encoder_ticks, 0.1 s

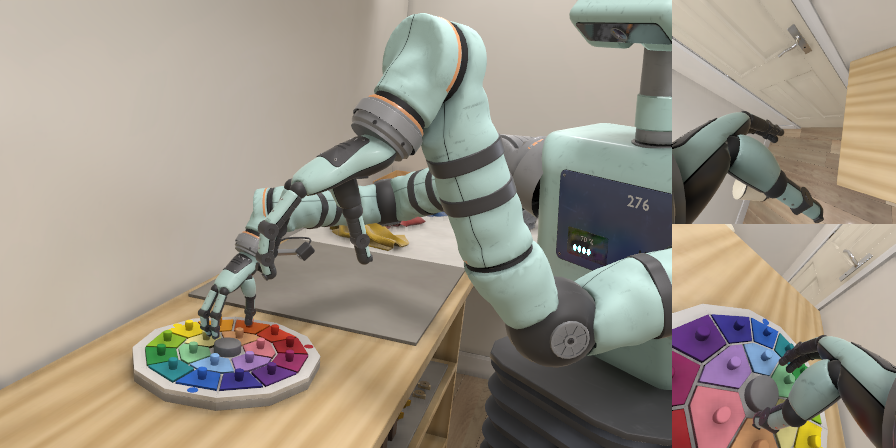R joints 11 67 -5 107 85 -69 21, 473 -398 68, 0 0 -100, 95 32 0, 61, tips 12 2 105, 20 75 105, 5 76 106. L joints 78 -10 10 89 55 -162 82, 576 53 326, 0 0 -100, -100 0 0, 81, tips 13 10 103, 18 -89 104, 3 -89 105. Torso joints 235. Base. Camera 859 560 504, -49 -84 -24, -87 49 8
2179,2813,1995,3262,3016,1265,2290,61,12,2,105,20,75,105,5,76,106,2938,1939,2161,3058,2670,203,2977,81,13,10,103,18,-89,104,3,-89,105,235,0,0,2048

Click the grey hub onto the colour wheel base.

2110,2902,2100,3364,3136,1230,2300,74,12,-4,104,20,82,105,5,83,105,2943,1935,2167,3060,2670,195,2979,81,13,10,103,18,-89,104,3,-89,105,234,0,0,2048
